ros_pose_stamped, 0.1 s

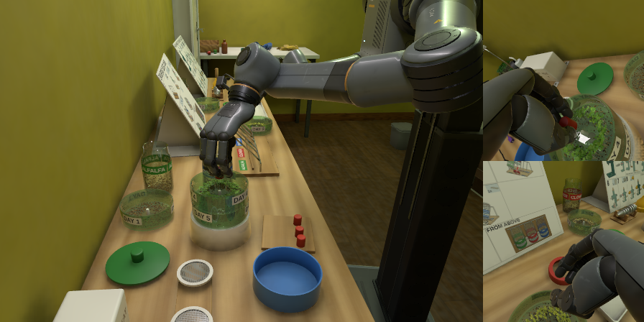R 460 -317 904, 39 35 -85, 67 -74 0, 17, tips 17 31 122, 25 64 124, 6 65 124, -14 67 121. L 483 357 958, -1 8 -100, -50 -86 -6, 10, tips 17 -33 123, 25 -60 125, 6 -59 124, -13 -54 121. Base. Camera 384 983 1273, 8 -90 -43, -100 -9 1
right_pose: {position: {x: 0.4596, y: -0.3174, z: 0.9036}, orientation: {x: -0.896, y: -0.349, z: -0.257, w: 0.097}}
right_gripper: {position: 0.0168}
right_thumb: {thumb_x: 0.0173, thumb_y: 0.0312, thumb_z: 0.1225}
right_index: {index_x: 0.0250, index_y: 0.0636, index_z: 0.1239}
right_middle: {middle_x: 0.0056, middle_y: 0.0655, middle_z: 0.1239}
right_ring: {ring_x: -0.0143, ring_y: 0.0668, ring_z: 0.1211}
left_pose: {position: {x: 0.4829, y: 0.3567, z: 0.9575}, orientation: {x: -0.965, y: 0.258, z: 0.017, w: 0.035}}
left_gripper: {position: 0.0099}
left_thumb: {thumb_x: 0.0171, thumb_y: -0.0331, thumb_z: 0.1231}
left_index: {index_x: 0.0247, index_y: -0.0598, index_z: 0.1246}
left_middle: {middle_x: 0.0056, middle_y: -0.0592, middle_z: 0.1238}
left_ring: {ring_x: -0.0132, ring_y: -0.0542, ring_z: 0.1212}
base: {forward: 0.0000, left: 0.0000, turn_left: 0.000}

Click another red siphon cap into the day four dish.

right_pose: {position: {x: 0.4573, y: -0.3124, z: 0.8975}, orientation: {x: -0.893, y: -0.356, z: -0.256, w: 0.100}}
right_gripper: {position: 0.0231}
right_thumb: {thumb_x: 0.0166, thumb_y: 0.0269, thumb_z: 0.1240}
right_index: {index_x: 0.0250, index_y: 0.0666, index_z: 0.1251}
right_middle: {middle_x: 0.0056, middle_y: 0.0664, middle_z: 0.1246}
right_ring: {ring_x: -0.0148, ring_y: 0.0673, ring_z: 0.1212}
left_pose: {position: {x: 0.4824, y: 0.3576, z: 0.9572}, orientation: {x: -0.965, y: 0.258, z: 0.015, w: 0.035}}
left_gripper: {position: 0.0000}
left_thumb: {thumb_x: 0.0189, thumb_y: -0.0397, thumb_z: 0.1216}
left_index: {index_x: 0.0247, index_y: -0.0548, index_z: 0.1236}
left_middle: {middle_x: 0.0056, middle_y: -0.0577, middle_z: 0.1233}
left_ring: {ring_x: -0.0133, ring_y: -0.0541, ring_z: 0.1212}
base: {forward: 0.0000, left: 0.0000, turn_left: 0.001}
